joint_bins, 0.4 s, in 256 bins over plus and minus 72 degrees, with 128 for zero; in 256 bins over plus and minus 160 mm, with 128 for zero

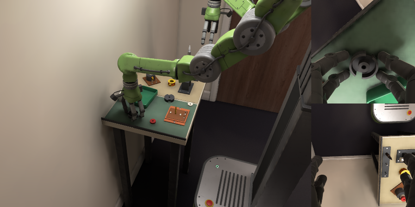R joints 27 -41 61 95 115 154 -3, 325 -324 204, 0 0 -100, 0 100 0, 126, tips 18 -74 147, 18 74 147, -18 74 147, -18 -74 147. L joints -6 20 10 52 150 98 -62, 547 143 15, 0 0 -100, 78 -62 0, 46, tips 18 31 147, 18 -31 147, -18 -31 147, -18 31 147. Torso joints 829. Base. Camera 168 885 761, 27 -72 -64, -94 -34 0

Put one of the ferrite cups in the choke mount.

128 128 128 128 128 128 128 255 128 128 128 128 128 128 128 128 128 128 128 128 128 128 128 128 128 128 128 67 128 122 128 128 134 128 128 134 128 128 122 128 128 128 128 128
